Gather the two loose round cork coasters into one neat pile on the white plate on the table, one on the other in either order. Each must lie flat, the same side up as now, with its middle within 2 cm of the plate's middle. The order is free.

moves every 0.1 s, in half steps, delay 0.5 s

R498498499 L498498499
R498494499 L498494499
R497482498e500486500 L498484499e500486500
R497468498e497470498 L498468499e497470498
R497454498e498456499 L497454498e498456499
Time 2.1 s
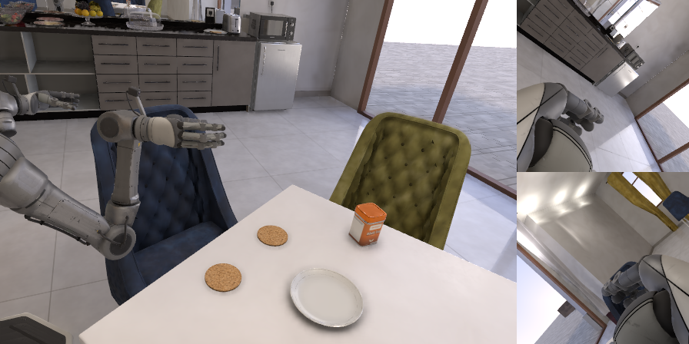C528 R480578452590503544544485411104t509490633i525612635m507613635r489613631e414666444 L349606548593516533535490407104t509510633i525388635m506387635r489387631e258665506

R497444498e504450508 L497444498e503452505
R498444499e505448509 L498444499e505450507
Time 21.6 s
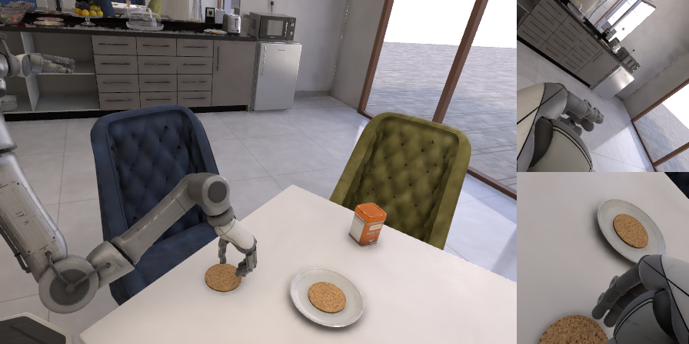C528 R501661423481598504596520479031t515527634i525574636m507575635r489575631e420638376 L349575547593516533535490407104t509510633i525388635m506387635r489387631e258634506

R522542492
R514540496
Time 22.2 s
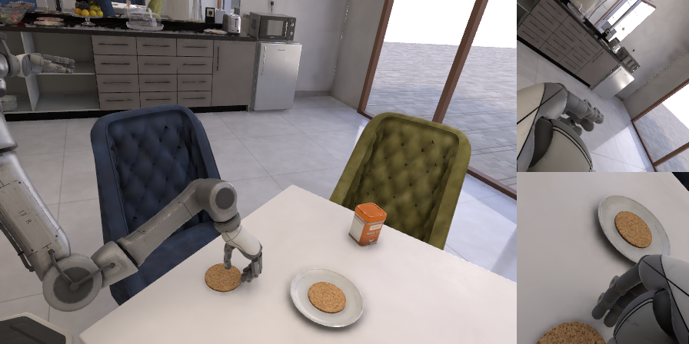C528 R505666421479598504596521479031t515527634i525574636m507575635r489575631e422637376 L349575547593516533535490407104t509510633i525388635m506387635r489387631e258634506

R425504515e456520488
R416504516
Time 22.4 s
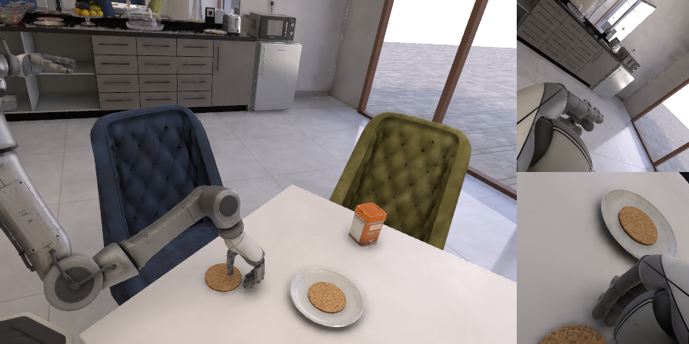C528 R507670421479598504595522479031t515527634i525574636m507575635r489575631e422637377 L349575548593516533535490407104t509510633i525388635m506387635r489387631e258634506

R414504516
R415504517
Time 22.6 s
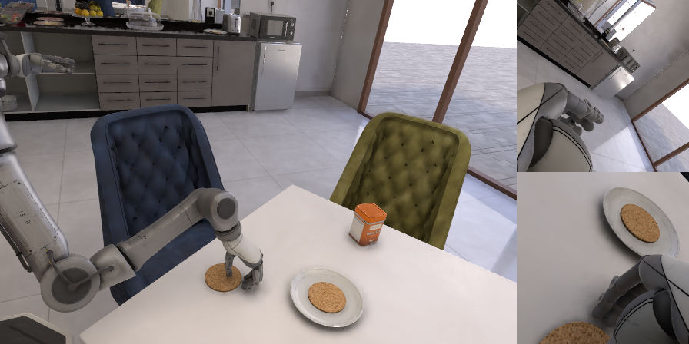C528 R505671421480598504596521480031t515527634i525574635m507575635r489575631e420638377 L349575547593516533535490407104t509510633i525388635m506387635r489387631e258634506

R416502516
R429502513
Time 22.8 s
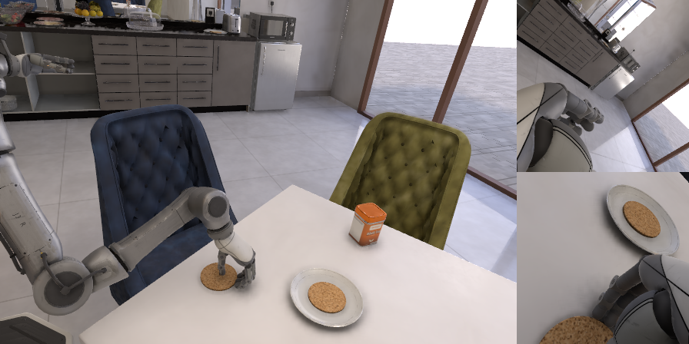C528 R501671422480598504596520480031t515527634i525574635m507575635r489575631e417640376 L349575547593516533535490407104t509510633i525388635m506387635r489387631e258634506

R444500509
R465486506496500492500
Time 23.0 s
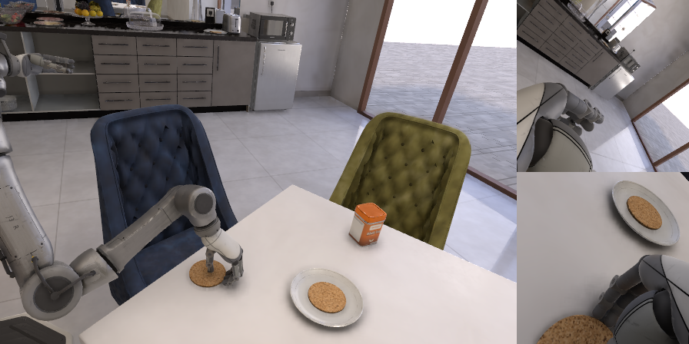C528 R493671424481598504596520479031t515527634i525574635m507575635r489575631e411642375 L349575548593516533535490407104t509510633i525388635m506387635r489387631e258634506

R478474505495500478500
R468470505494500469500e466502478
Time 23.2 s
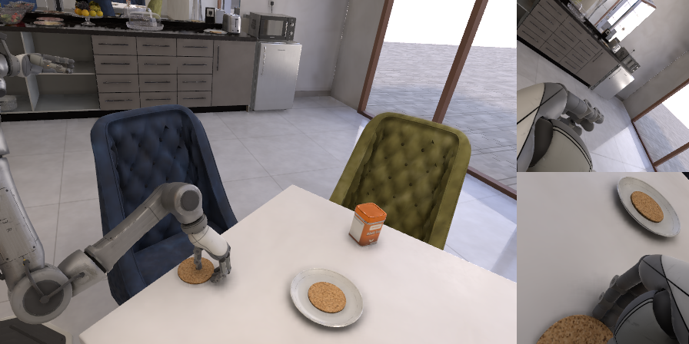C528 R483671426481598504596520479031t515527634i525574635m507575635r489575631e406644374 L349575548593516533535490407104t509510633i525388635m506387635r489387631e258634506

R445478508493500464500e445504472
R426488513493500461500
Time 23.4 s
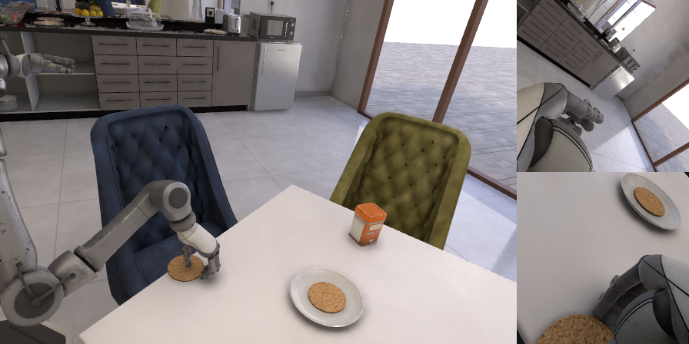C528 R476671427481598504596520479031t515527634i525574635m507575635r489575631e401646374 L349575548593516533535490407104t509510633i525388635m506387635r489387631e258634506

R418498517493500461500
R424508516491500463500e431498471
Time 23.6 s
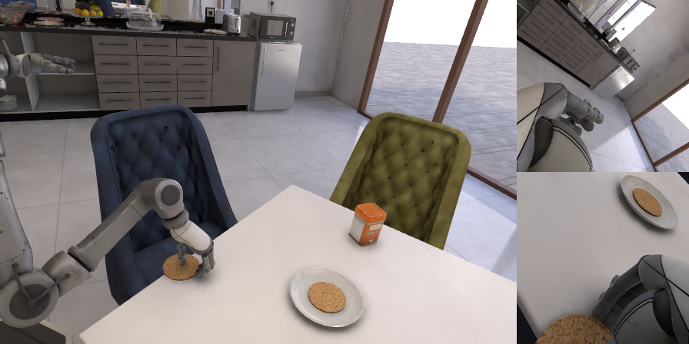C528 R474669428485599503597515479031t515527634i525575635m507575635r489575631e398647374 L349575548593516533535490407104t509510633i525388635m506387635r489387631e258634506

R436520513491500463500e462488457
R454528507491498463500e475486460
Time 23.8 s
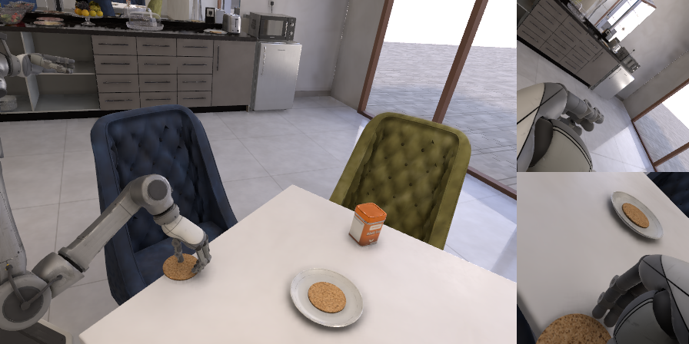C528 R471667428497600500598503479031t515527634i525575635m507575635r489575631e395647372 L349575548593516533535490407104t509510633i525388635m506387635r489387631e258634506

R469532504494498462500e475492473
R482530504494498462500e482494484
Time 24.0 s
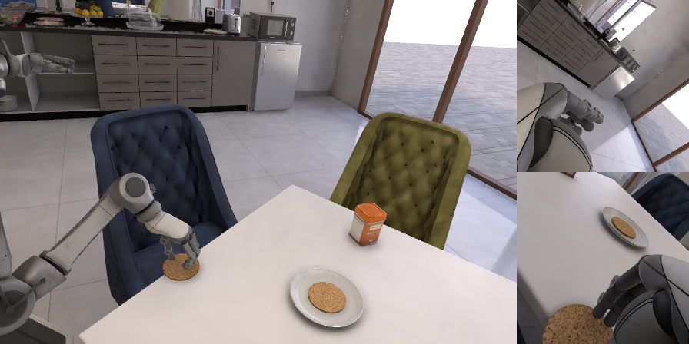C528 R466666429508600498597492479031t515527634i525575635m507575635r489575631e388648369 L349575547593516533535490407104t509510633i525388635m506387635r489387631e258634506

R494526501494500462500e495496491
R512520497493500461500e501498498
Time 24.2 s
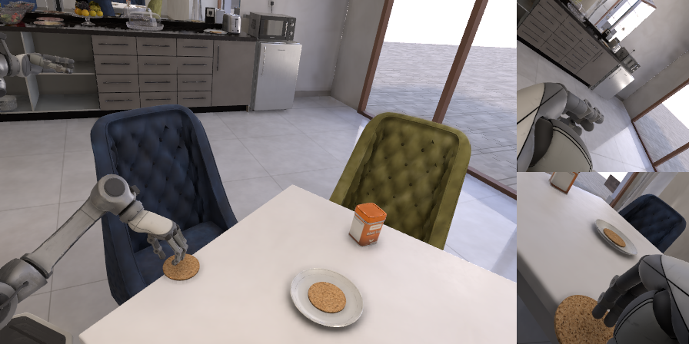C528 R458666431521598495595478479031t515527634i525575635m507575635r489575631e380648366 L349575548593516533535489407104t509510633i525388635m506387635r489387631e258634506

R526514493493500461500e506500502
R529508492493500464500
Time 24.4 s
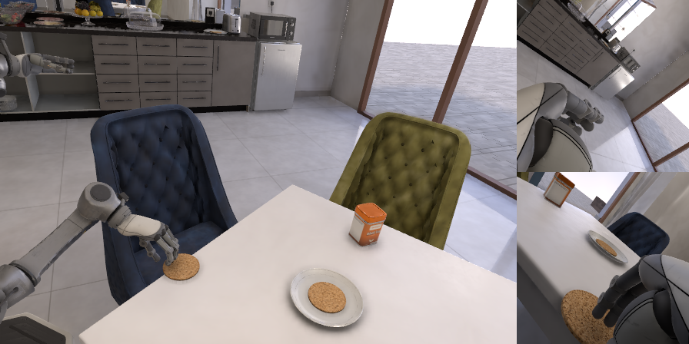C528 R453669432538592491590461481031t515527634i525575635m507575635r489575631e378646362 L349575548593516533535490407104t509510633i525388635m506387635r489387631e258634506

R526502493493498467500
R517498495496498476500
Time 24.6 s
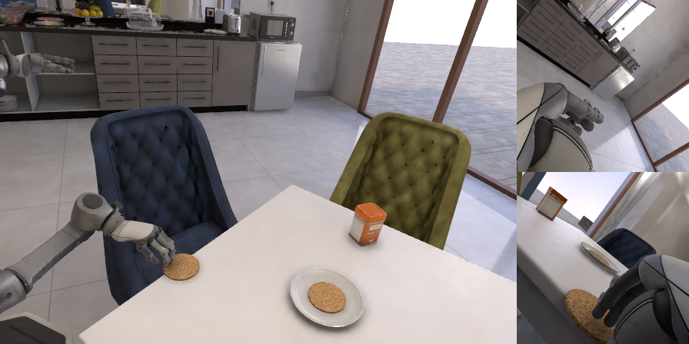C528 R452672432550586489584449483031t515527634i525575635m507575635r489575631e375646360 L349575548593516533535489407104t509510633i525388635m506387635r489387631e258634506

R505498497
hold
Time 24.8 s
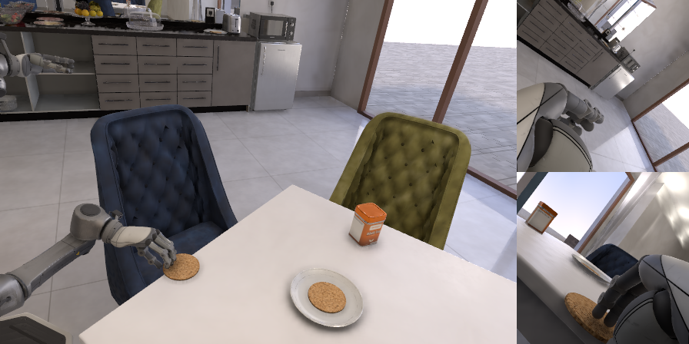C528 R455674432562578486576437484031t515527634i525575635m507575635r489575631e375645360 L349575548593516533535489407104t509510633i525388635m506387635r489387631e258634506

hold
hold
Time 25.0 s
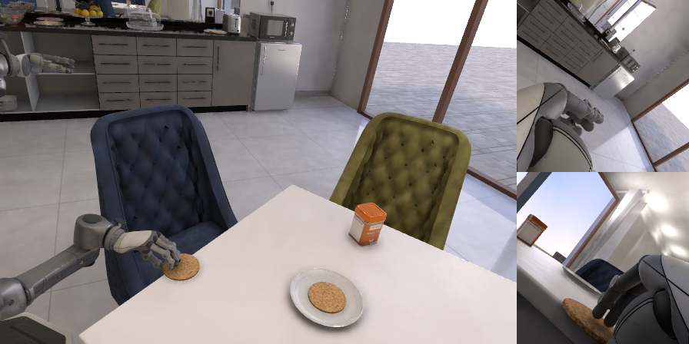C528 R458674431571569485567427486031t515527634i525575635m507575635r489575631e377646361 L349575548593516533535489407104t509510633i525388635m506387635r489387631e258634506

hold
R500500497
